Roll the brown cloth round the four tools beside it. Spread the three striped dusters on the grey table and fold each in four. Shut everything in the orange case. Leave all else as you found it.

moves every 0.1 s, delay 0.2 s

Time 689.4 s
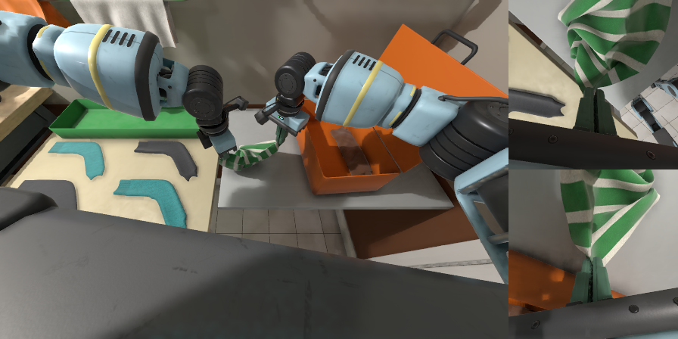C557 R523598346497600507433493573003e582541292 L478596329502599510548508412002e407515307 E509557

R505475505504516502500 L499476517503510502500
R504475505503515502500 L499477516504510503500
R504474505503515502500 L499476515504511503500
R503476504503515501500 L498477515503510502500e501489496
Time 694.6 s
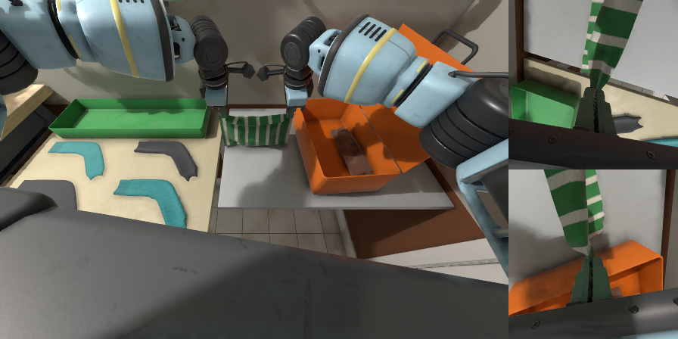C557 R529590360505598520499480598003e579538293 L475591359500598519502519402002e412518309 E509557

R500519477496500500500 L501520477495501500500e496506500
R500520477495500500500 L500521476495500500500e495508500
R500518478494500500500 L500518477495500500500e496507500
R500519477493500500500 L500518477493500500500e498509501
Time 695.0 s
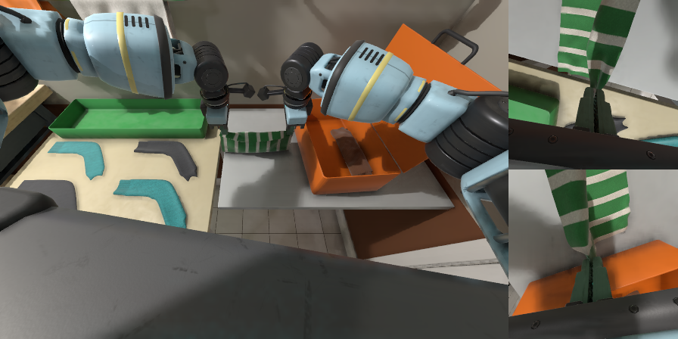C557 R529599349505599513498487599003e583542291 L476599348500599512501512401002e410521309 E509557

R500518477492500500500 L501518477492500500500e498510501
R500518476491500500500 L501518476492500500500e498510501
R500516477492500500500 L501516477492500500500e499509501
R500517477491500500500 L500517477491500500500e499510501
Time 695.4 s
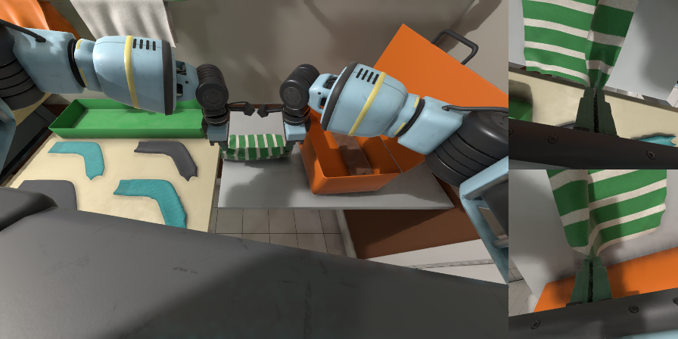C557 R529607339506600503498497600003e586547290 L476607338500600502501502400002e410525310 E509557

R501516477491500500500 L500516477491500499500e500510501
R501516477491500500500 L500517476491500500500
R500514478492500500500 L500514478492500500500
R500511479492500500500e502505499 L501511479492500500500
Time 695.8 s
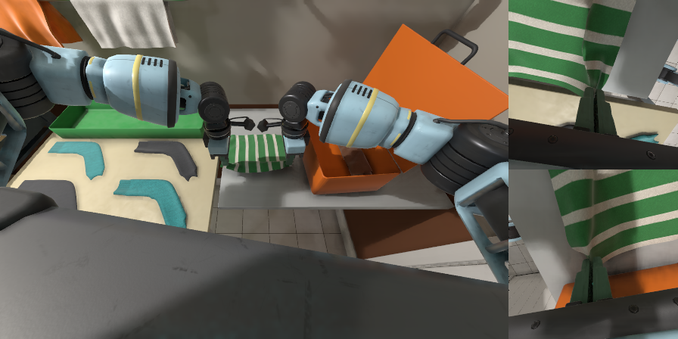C557 R529615329506599490498510599003e587552289 L476614328500599490502490401002e410529310 E509557

R500508481493500500500 L500508481493500500500
R500505484494500500500 L500506483494500500500
R500503487495500500500 L501503487495500500500
R500503491497500500500 L500502491496500500500
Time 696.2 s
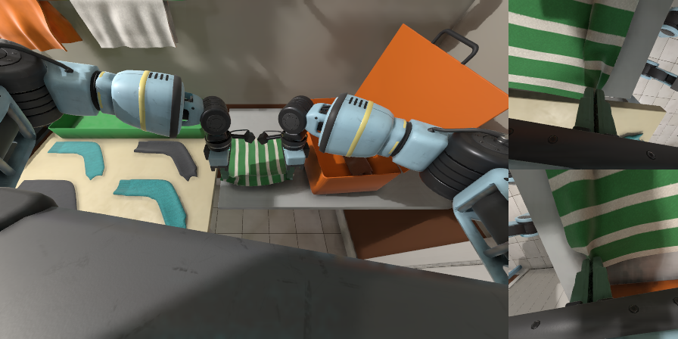C557 R529619320506598479499521598003e588553288 L476619319500598479502479402002e409533310 E509557

L500501496
R500500499499500500500
hold
R500500500
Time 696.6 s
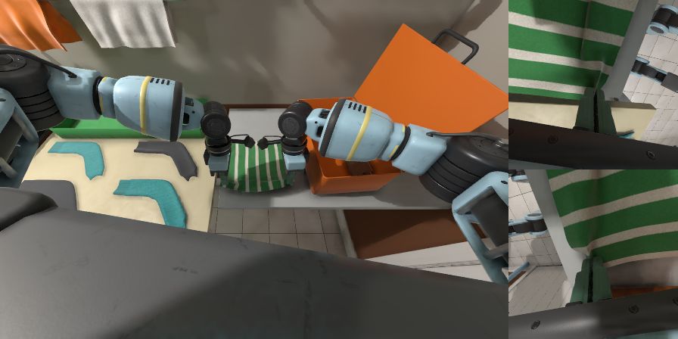C557 R529620317506597476498524597003e588554288 L476619316500597475502475403002e409534310 E509557

hold
hold
R501502500502500498500 L501502499502500500500
R503504499505499497500 L503504499505500500500
R504505498507499496500 L504506498507500500500e504495501
